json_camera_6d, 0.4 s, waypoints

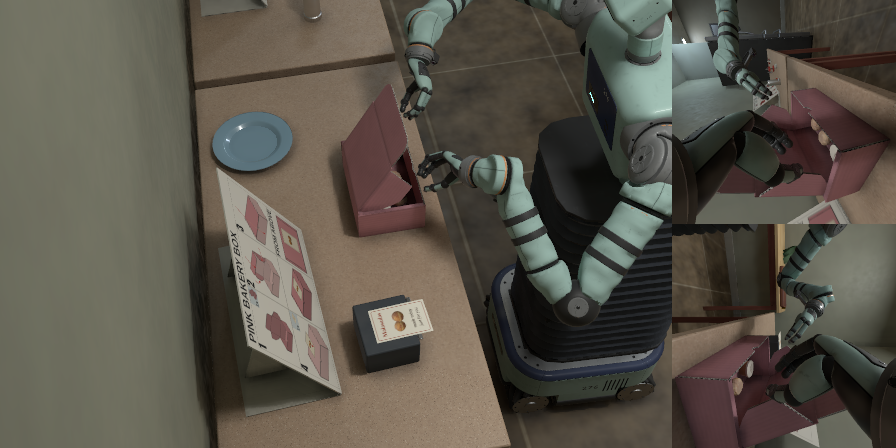R 162 -258 1890, -50 81 30, 40 53 -75, 20, tips 13 23 104, 18 56 106, 4 56 105. L 193 -94 1764, -72 45 54, 14 85 -51, 24, tips 12 -19 104, 18 -55 105, 3 -56 105. Base. Camera 1496, -6 -61 -79
{"right": {"position": [0.162, -0.258, 1.890], "rotation": [0.769, 0.256, 0.586, 0.398, 0.525, -0.752], "gripper": 0.020, "thumb": [0.013, 0.023, 0.104], "index": [0.018, 0.056, 0.106], "middle": [0.004, 0.056, 0.105]}, "left": {"position": [0.193, -0.094, 1.764], "rotation": [0.683, 0.292, 0.670, 0.144, 0.845, -0.515], "gripper": 0.024, "thumb": [0.012, -0.019, 0.104], "index": [0.018, -0.055, 0.105], "middle": [0.003, -0.056, 0.105]}, "base": [0.000, 0.000, 0.000]}

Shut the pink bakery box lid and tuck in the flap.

{"right": {"position": [0.181, -0.267, 1.891], "rotation": [0.775, 0.236, 0.586, 0.412, 0.514, -0.752], "gripper": 0.020, "thumb": [0.013, 0.023, 0.104], "index": [0.018, 0.056, 0.106], "middle": [0.004, 0.055, 0.105]}, "left": {"position": [0.211, -0.096, 1.759], "rotation": [0.692, 0.279, 0.666, 0.155, 0.844, -0.514], "gripper": 0.020, "thumb": [0.012, -0.023, 0.104], "index": [0.018, -0.056, 0.105], "middle": [0.004, -0.056, 0.105]}, "base": [0.000, 0.000, 0.000]}
